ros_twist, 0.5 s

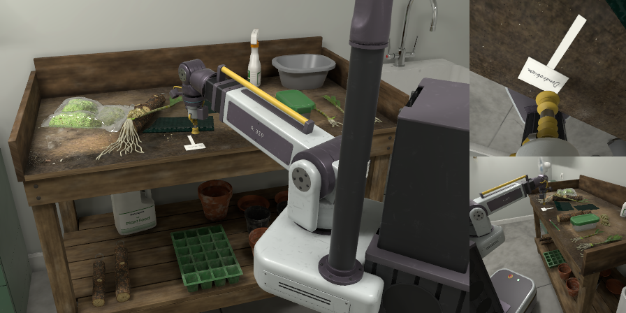R 539 -189 629, 0 0 -100, -1 -100 0, 40. Camera -228 923 1242, 44 -77 -46, -87 -49 -1

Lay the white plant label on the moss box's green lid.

twist: {linear: {x: 0.003, y: 0.008, z: -0.008}, angular: {x: 0.00, y: 0.00, z: 0.00}}
gripper: {position: 0.040}
